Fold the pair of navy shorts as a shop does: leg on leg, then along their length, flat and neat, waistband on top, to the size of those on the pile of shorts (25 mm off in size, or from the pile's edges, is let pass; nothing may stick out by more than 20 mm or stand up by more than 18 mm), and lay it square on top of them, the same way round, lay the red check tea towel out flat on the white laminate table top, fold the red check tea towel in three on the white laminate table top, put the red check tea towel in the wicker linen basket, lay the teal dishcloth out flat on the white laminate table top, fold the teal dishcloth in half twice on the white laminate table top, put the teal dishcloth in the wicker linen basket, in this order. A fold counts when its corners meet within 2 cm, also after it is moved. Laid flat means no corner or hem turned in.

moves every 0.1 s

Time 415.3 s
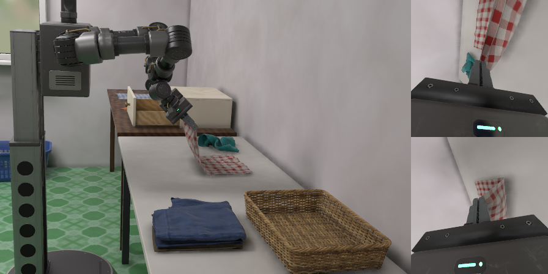C514 R502611731571569514432572487002e480522685 L489612793571569514432572487003e449523830

R482516497499501503500e496499523 L484517498499501503500
R482516497499501503500e496502521 L484516498499501503500
R482517497499501503500e497508518 L483518498500501504500
R481518497499501503500e496509519 L483518498500501504500
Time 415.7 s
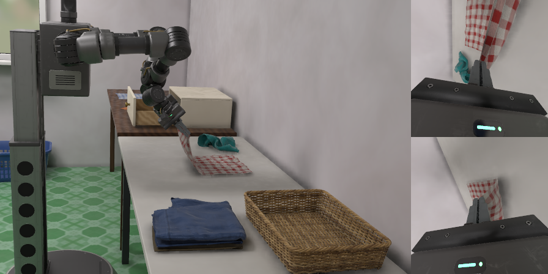C514 R493619730568573513429569487002e479524694 L481620792567573512428568488003e449528829

R481518496499502504500e494505524 L482518497499501503500
R480519496499502504500e494508523 L482519497499501503500
R480518497499501503500e495513518 L482519498500501504500
R480519496499501503500e496518515 L481519498500501504500
